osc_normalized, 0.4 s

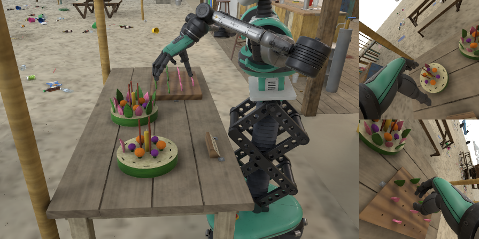R 436 -170 163, -9 -30 -95, 96 22 -16, 20, tips 15 29 125, 24 64 126, 7 64 126, -10 40 66, -21 39 59. L 349 400 281, 0 0 -100, -94 -34 0, 96, tips 15 12 123, 21 -106 124, 4 -106 125, -13 -107 122, -28 -104 102. Base. Camera 157 1372 612, 15 -88 -45, -98 -17 0

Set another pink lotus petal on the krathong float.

[-0.065, 0.007, -0.440, 0.009, 0.000, 0.010, 0.58, 0.000, 0.000, 0.000, 0.000, 0.000, 0.000, 0.000, 0.000, 0.000, 0.000, 0.000, 0.000, 0.000, 0.000, 0.000, 0.000, 0.000, 0.000, 0.000, 0.000, 0.000, -1.00, 0.000, 0.000, 0.000, 0.000, 0.000, 0.000, 0.000, 0.000, 0.000, 0.000, 0.000, 0.000, 0.000, 0.000, 0.000, 0.000, 0.000, 0.000]
